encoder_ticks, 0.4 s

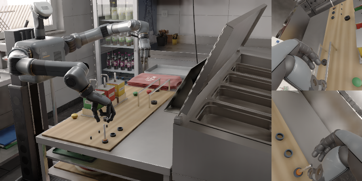R joints 74 67 -69 58 110 -56 -27, 727 -405 126, 1 1 -100, 87 49 1, 26, tips 17 26 124, 25 68 125, 6 68 124, -13 40 67. L joints 83 80 -66 92 118 -66 -25, 624 254 241, -1 0 -100, -57 82 0, 36, tips 17 -21 124, 26 -73 124, 6 -73 124, -13 -40 67. Torso joints 632. Base. Camera 1389 -1451 649, -41 86 -31, 90 43 -2
2893,2806,1261,2711,3299,1415,1740,26,17,26,124,25,68,125,6,68,124,-13,40,67,2993,2958,1301,3097,3392,1296,1758,36,17,-21,124,26,-73,124,6,-73,124,-13,-40,67,632,0,0,2048

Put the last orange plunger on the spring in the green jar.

2898,2805,1229,2712,3320,1438,1733,27,17,25,124,25,68,125,6,69,124,-13,40,66,2993,2958,1302,3097,3392,1296,1759,36,17,-21,124,26,-73,125,6,-73,125,-13,-40,67,632,0,0,2048
